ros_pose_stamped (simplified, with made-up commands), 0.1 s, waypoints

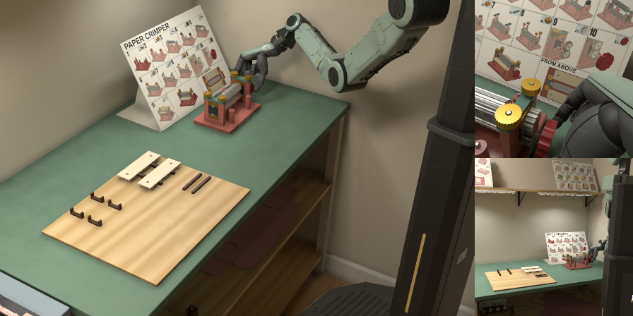R 716 -108 57, -12 41 -90, 96 28 0, 30, tips 20 22 149, 20 89 150, 8 54 76, -14 51 68. Base. Camera -651 1392 1099, 57 -61 -55, -72 -69 3
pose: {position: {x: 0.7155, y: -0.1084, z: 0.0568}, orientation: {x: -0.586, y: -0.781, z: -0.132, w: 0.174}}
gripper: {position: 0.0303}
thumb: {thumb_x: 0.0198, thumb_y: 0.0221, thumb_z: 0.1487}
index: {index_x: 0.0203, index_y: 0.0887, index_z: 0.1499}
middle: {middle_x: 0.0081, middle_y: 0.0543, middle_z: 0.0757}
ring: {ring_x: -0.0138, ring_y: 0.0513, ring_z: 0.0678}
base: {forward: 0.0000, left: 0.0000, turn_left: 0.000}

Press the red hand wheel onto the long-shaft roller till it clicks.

pose: {position: {x: 0.7137, y: -0.1054, z: 0.0569}, orientation: {x: -0.586, y: -0.780, z: -0.132, w: 0.175}}
gripper: {position: 0.0152}
thumb: {thumb_x: 0.0222, thumb_y: 0.0501, thumb_z: 0.1427}
index: {index_x: 0.0230, index_y: 0.0636, index_z: 0.1439}
middle: {middle_x: 0.0081, middle_y: 0.0536, middle_z: 0.0764}
ring: {ring_x: -0.0138, ring_y: 0.0509, ring_z: 0.0680}
